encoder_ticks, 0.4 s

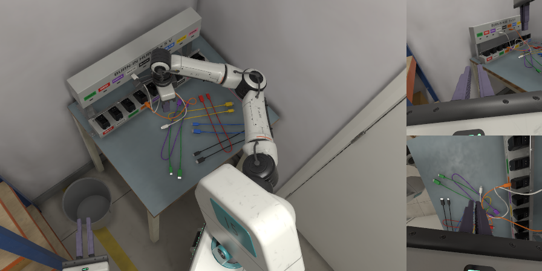R joints 65 70 -53 93 -92 109 -18, 417 -433 973, -11 6 -99, 63 -77 -12, 5. L joints 44 57 -72 114 152 -4 85, 496 43 966, 51 -84 -17, -86 -51 -3, 16. Torso joints 376. Base. Camera 185 185 2254, 5 -40 -91, -93 -35 10
2791,2846,1444,3108,1002,3285,1838,5,2544,2698,1234,3341,3775,2007,3014,16,376,0,0,2048

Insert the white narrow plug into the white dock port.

2695,2844,1408,3115,969,3168,1805,8,2544,2698,1235,3341,3775,2007,3014,16,376,0,0,2048
